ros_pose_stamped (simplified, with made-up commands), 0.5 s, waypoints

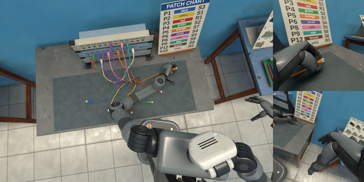R 308 -420 224, -7 29 -95, 98 18 -2, 96, tips 17 -13 122, 29 106 123, 6 107 125, -18 107 121. L 587 12 19, 31 -61 -73, -95 -11 -30, 17, tips 18 -31 123, 25 -65 125, 6 -65 125, -13 -40 66. Base. Camera 127 240 1196, 21 3 -98, 12 -99 0
right_pose: {position: {x: 0.3080, y: -0.4196, z: 0.2241}, orientation: {x: -0.634, y: -0.758, z: -0.091, w: 0.123}}
right_gripper: {position: 0.0960}
right_thumb: {thumb_x: 0.0169, thumb_y: -0.0128, thumb_z: 0.1219}
right_index: {index_x: 0.0291, index_y: 0.1061, index_z: 0.1235}
right_middle: {middle_x: 0.0056, middle_y: 0.1071, middle_z: 0.1246}
right_ring: {ring_x: -0.0180, ring_y: 0.1069, ring_z: 0.1210}
left_pose: {position: {x: 0.5865, y: 0.0120, z: 0.0193}, orientation: {x: 0.661, y: -0.655, z: 0.347, w: 0.116}}
left_gripper: {position: 0.0173}
left_thumb: {thumb_x: 0.0185, thumb_y: -0.0309, thumb_z: 0.1232}
left_index: {index_x: 0.0251, index_y: -0.0649, index_z: 0.1246}
left_middle: {middle_x: 0.0056, middle_y: -0.0646, middle_z: 0.1246}
left_ring: {ring_x: -0.0131, ring_y: -0.0405, ring_z: 0.0665}
base: {forward: 0.0000, left: 0.0000, turn_left: 0.000}

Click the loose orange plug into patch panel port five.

right_pose: {position: {x: 0.3094, y: -0.4198, z: 0.2236}, orientation: {x: -0.634, y: -0.758, z: -0.091, w: 0.123}}
right_thumb: {thumb_x: 0.0168, thumb_y: -0.0127, thumb_z: 0.1219}
right_index: {index_x: 0.0291, index_y: 0.1059, index_z: 0.1235}
right_middle: {middle_x: 0.0056, middle_y: 0.1070, middle_z: 0.1246}
right_ring: {ring_x: -0.0180, ring_y: 0.1068, ring_z: 0.1211}
left_pose: {position: {x: 0.5881, y: 0.0123, z: 0.0151}, orientation: {x: 0.662, y: -0.656, z: 0.345, w: 0.115}}
left_gripper: {position: 0.0045}
left_thumb: {thumb_x: 0.0168, thumb_y: -0.0341, thumb_z: 0.1233}
left_index: {index_x: 0.0247, index_y: -0.0553, index_z: 0.1246}
left_middle: {middle_x: 0.0056, middle_y: -0.0548, middle_z: 0.1248}
left_ring: {ring_x: -0.0132, ring_y: -0.0405, ring_z: 0.0662}
